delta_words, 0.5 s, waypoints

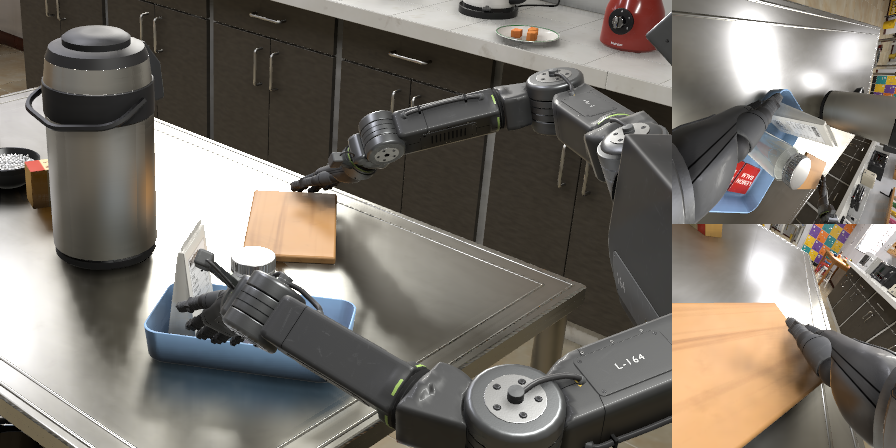R 8 789 1736, -19 97 -13, -54 0 84, 25, tips 47 87 62, 23 120 82, 4 129 86, -15 120 85, -33 103 72. L -103 629 1188, 3 -12 99, 49 -86 -12, 25, tips 47 -87 62, 22 -120 81, 3 -129 86, -15 -122 82, -34 -104 71. Camera 786, 2 42 91, 100 -5 0

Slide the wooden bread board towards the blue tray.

R right 1 up 1 near 79 tipaway 0 close 1i500500500m500500500r500503496l500501499 L right 0t500500500i501500500m500500500r499501500l500499499
